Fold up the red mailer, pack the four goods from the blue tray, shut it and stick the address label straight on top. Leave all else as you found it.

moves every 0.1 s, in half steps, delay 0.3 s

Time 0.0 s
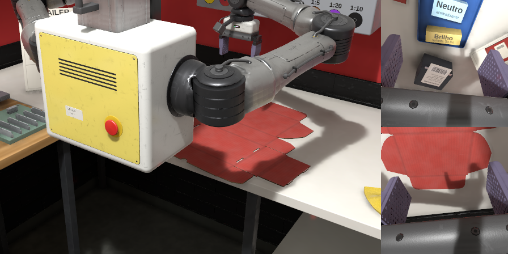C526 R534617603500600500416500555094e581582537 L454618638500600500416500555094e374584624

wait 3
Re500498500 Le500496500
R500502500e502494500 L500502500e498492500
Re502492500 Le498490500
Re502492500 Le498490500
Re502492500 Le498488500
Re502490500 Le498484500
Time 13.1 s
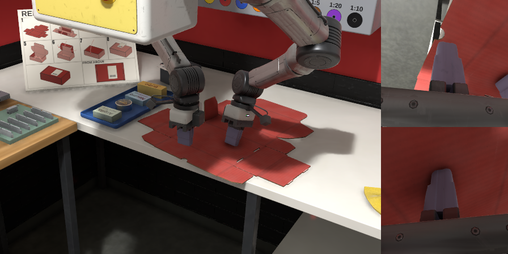C526 R529674570477594473438465430000e571582525 L496664545499600499551501586000e455577608

hold
hold
L498500502
L498502500
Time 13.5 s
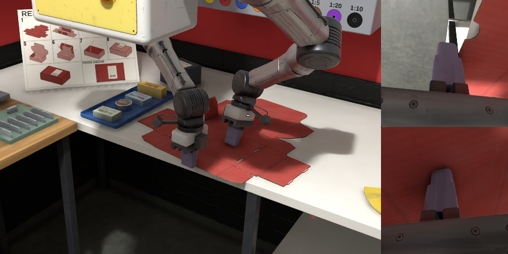C526 R529674570477594473438465430000e571582525 L498673537499600499562502579000e459586597

L498508500
L498514502
L502512510
L507504515
L509500514
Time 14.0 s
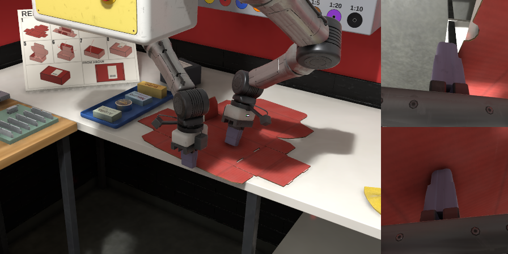C526 R529674570477594473438465430000e571582525 L498674537499600499561501579000e459587597

L509500512498500498500
L508496510491500488500
L508492510487500476500
L506490511497508474500
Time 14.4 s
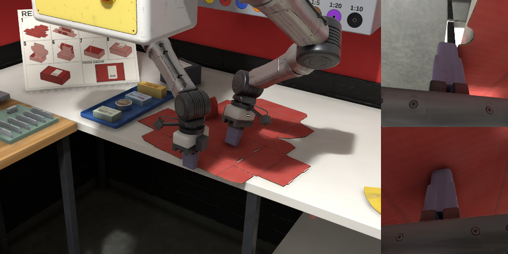C526 R529674570477594474438465429000e571582525 L498675539499600498562502579000e459587597

R496518493500500500500 L504488509513514477500
L506484509529510473500
L508476510536500468500e473528489
L514466516534496468500e473526489
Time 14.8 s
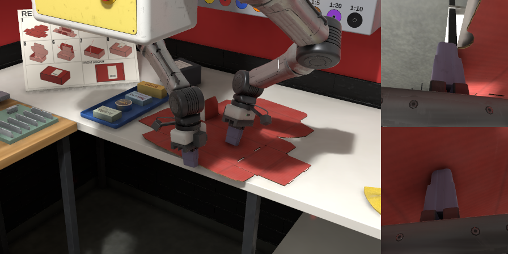C526 R530674571477594474438466429000e571582525 L499674539511599492564500577000e453587601

L519460523531498473500
L527456533522498489500
L538458543513494503500
L549466557514492509500
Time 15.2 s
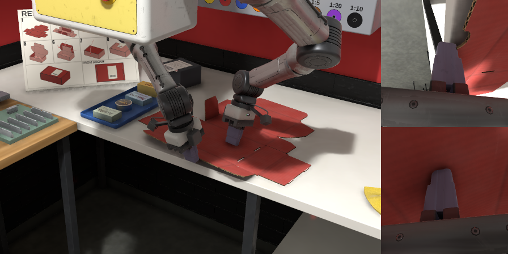C526 R530674571477594475438466429000e571582525 L500670541530595513563470571000e450591599

L554480562522492506500
L549500557520494498500e532482495
L543518550517498492500
L535532542512500491500
